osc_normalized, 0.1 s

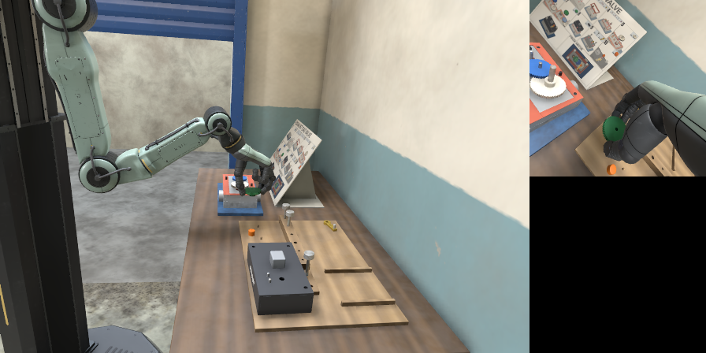R 486 257 932, 3 2 -100, 77 64 3, 45, tips 20 22 149, 30 86 150, 8 87 150, -13 50 70. Base. Camera 748 -782 1343, -20 92 -32, 97 23 7

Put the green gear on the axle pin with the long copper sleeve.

[-0.068, 0.134, 0.075, 0.000, 0.000, 0.000, 0.47, 0.000, 0.000, 0.000, 0.000, 0.000, 0.000, 0.000, 0.000, 0.000, 0.000, 0.000, 0.000, 0.000, 0.000, 0.000]
